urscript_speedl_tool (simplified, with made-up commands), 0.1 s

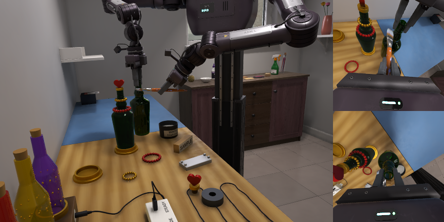R -134 163 1060, 0 100 1, 31 -1 95, 26. L -31 194 1010, -67 68 30, 22 -20 95, 10. Base. Camera 429, -2 27 96, 100 6 0

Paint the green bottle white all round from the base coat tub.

right: speedl(in_tool([0.000, 0.000, 0.000, 0.02, 0.03, 1.99]), a=5)
right: rq_move(255)
left: speedl(in_tool([0.000, 0.000, 0.000, 0.00, 0.00, 0.00]), a=5)
left: rq_move(255)
set_base([0.000, 0.000, 0.00])
